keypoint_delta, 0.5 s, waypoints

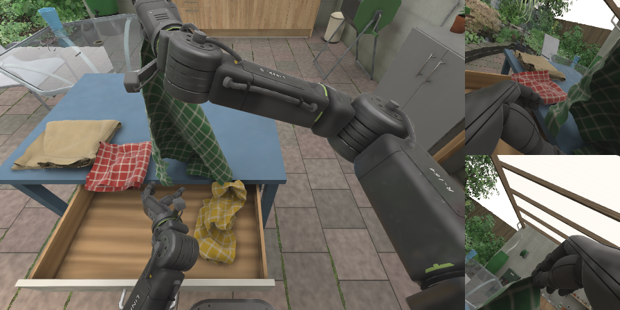R -159 151 429, -39 56 73, -27 -83 49, 0, tips 12 39 105, 18 44 106, 4 38 105, -10 39 103, -23 40 92. L -181 488 290, 14 42 89, 99 0 -16, 71, tips 12 3 105, 18 -81 106, 4 -82 105, -10 -82 102, -23 -79 90. Base. Head 0 50. Camera 1363, 0 77 64, 100 0 0

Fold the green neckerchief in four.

R500500500t502517493i498488495m500496498r500500500l500500500 L500501526t500499500i500501500m500500500r500500500l500498499 E499500
